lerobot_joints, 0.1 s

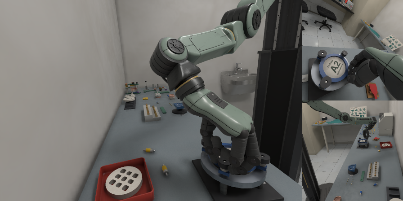R joints -7 48 33 36 -91 -106, 671 185 97, 0 0 -100, -34 94 0, 19, tips 20 37 149, 31 74 150, 8 76 150, -13 48 79. Torso joints 749. Camera 929 355 317, -44 -86 -25, -88 48 -8
{"j1.pos": -6.6, "j2.pos": 47.9, "j3.pos": 32.6, "j4.pos": 35.8, "j5.pos": -90.5, "j6.pos": -106.3, "grip.pos": 16, "thumb_x.pos": 19.7, "thumb_y.pos": 37.1, "thumb_z.pos": 148.6, "index_x.pos": 31.0, "index_y.pos": 73.8, "index_z.pos": 150.1, "middle_x.pos": 8.2, "middle_y.pos": 75.8, "middle_z.pos": 149.8, "ring_x.pos": -13.3, "ring_y.pos": 48.3, "ring_z.pos": 79.3, "t1.pos": 748.8}

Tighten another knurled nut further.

{"j1.pos": -6.6, "j2.pos": 48.0, "j3.pos": 32.4, "j4.pos": 35.8, "j5.pos": -90.5, "j6.pos": -106.4, "grip.pos": 2, "thumb_x.pos": 21.7, "thumb_y.pos": 57.2, "thumb_z.pos": 142.7, "index_x.pos": 29.5, "index_y.pos": 65.2, "index_z.pos": 147.1, "middle_x.pos": 7.3, "middle_y.pos": 65.7, "middle_z.pos": 146.0, "ring_x.pos": -13.3, "ring_y.pos": 48.3, "ring_z.pos": 75.8, "t1.pos": 748.7}
